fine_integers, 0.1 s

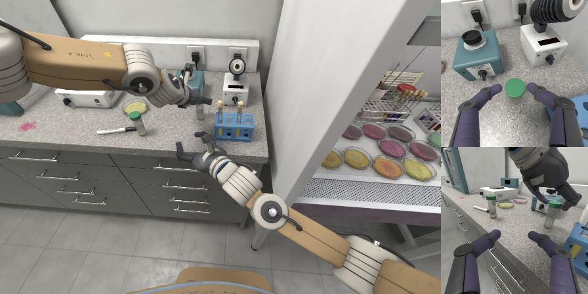R 470 132 66, 72 67 -20, 68 -73 0, 47, tips 0 -32 146, 0 32 147. L 640 130 91, 75 -17 -64, -23 -97 -1, 44, tips 0 31 146, 0 -30 146. Camera 98 7 480, 65 5 -76, 8 -100 0
46961,13229,6621,-19875,-7788,-16143,4740,0,-3212,14634,0,3188,14662,64045,12988,9067,27490,-3228,12839,4375,0,3059,14577,0,-2976,14633

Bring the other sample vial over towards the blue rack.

46966,13215,6619,-19876,-7785,-16144,4727,0,-3285,14638,0,3170,14678,64039,12989,9065,27492,-3227,12833,4699,0,3266,14573,0,-3184,14629
